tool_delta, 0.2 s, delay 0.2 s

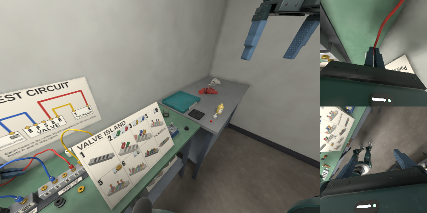R 265 37 285, 0 100 0, 99 0 13, 110. L -632 512 237, 14 81 56, -70 -32 64, 5. Base. Camera 1437, 0 55 83, 100 0 0

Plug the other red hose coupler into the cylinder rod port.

R500500500 L514473495521501498495 B500500500
